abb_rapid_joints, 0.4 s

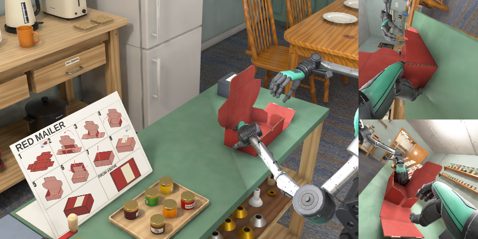R joints 27 54 -18 94 122 -61 -71, 512 -205 919, 20 56 -81, 28 76 59, 47, tips 15 17 124, 21 79 125, 4 79 125, -12 80 121, -28 81 109. L joints 31 39 -32 103 70 -51 -75, 547 100 837, 59 -12 -80, 3 99 -12, 5, tips 12 -37 123, 21 -56 123, 5 -58 124, -13 -60 121, -27 -62 109. Torso joints 234. Base. Camera -76 1454 1805, 47 -72 -50, -83 -55 1
T_ROB_R: MoveAbsJ [27.3,53.5,-17.8,93.7,122.2,-60.8,-71.2], vmax, fine, tool0;
T_ROB_R: g_MoveTo 46.9;
T_ROB_R: Set_thumb [14.9,16.9,124.4];
T_ROB_R: Set_index [21.4,78.8,125.4];
T_ROB_R: Set_middle [3.8,78.7,125.3];
T_ROB_R: Set_ring [-12.4,79.6,121.4];
T_ROB_R: Set_little [-27.6,81.0,109.4];
T_ROB_L: MoveAbsJ [31.5,38.8,-32.1,103.2,70.0,-50.6,-75.2], vmax, fine, tool0;
T_ROB_L: g_MoveTo 4.9;
T_ROB_L: Set_thumb [12.2,-37.3,123.0];
T_ROB_L: Set_index [20.6,-56.3,123.3];
T_ROB_L: Set_middle [4.6,-58.2,124.1];
T_ROB_L: Set_ring [-12.5,-59.6,121.5];
T_ROB_L: Set_little [-27.5,-62.0,109.4];
Set_torso [233.6];
Set_base [0.0,0.0,0.0];

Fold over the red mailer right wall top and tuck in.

T_ROB_R: MoveAbsJ [25.1,52.4,-16.6,83.5,125.5,-66.7,-81.8], vmax, fine, tool0;
T_ROB_R: g_MoveTo 36.3;
T_ROB_R: Set_thumb [15.0,20.4,124.4];
T_ROB_R: Set_index [21.4,74.6,125.4];
T_ROB_R: Set_middle [3.8,75.5,125.2];
T_ROB_R: Set_ring [-12.4,76.3,121.4];
T_ROB_R: Set_little [-27.6,78.1,109.4];
T_ROB_L: MoveAbsJ [31.1,38.2,-32.8,101.6,69.8,-49.9,-76.7], vmax, fine, tool0;
T_ROB_L: g_MoveTo 0.5;
T_ROB_L: Set_thumb [15.7,-52.1,117.8];
T_ROB_L: Set_index [20.9,-53.0,122.4];
T_ROB_L: Set_middle [4.7,-55.6,123.0];
T_ROB_L: Set_ring [-12.4,-58.0,120.5];
T_ROB_L: Set_little [-27.4,-62.2,109.2];
Set_torso [232.7];
Set_base [0.0,0.1,0.0];
